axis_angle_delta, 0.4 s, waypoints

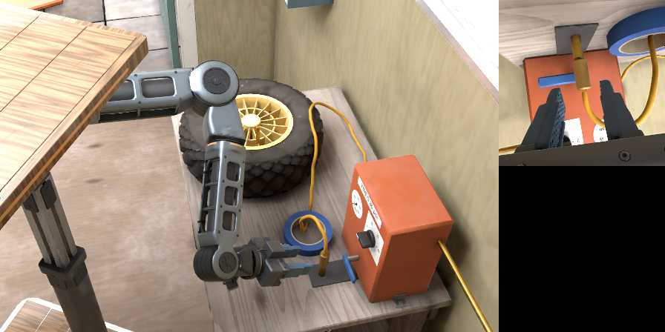R 406 -572 100, 63 -60 -50, 69 72 0, 40. Camera -337 -725 1165, 66 24 -72, 34 -94 0

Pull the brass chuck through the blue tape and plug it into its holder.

position: -0.1 0.1 0.1; rotation: 0.95 0.06 0.31 0.2
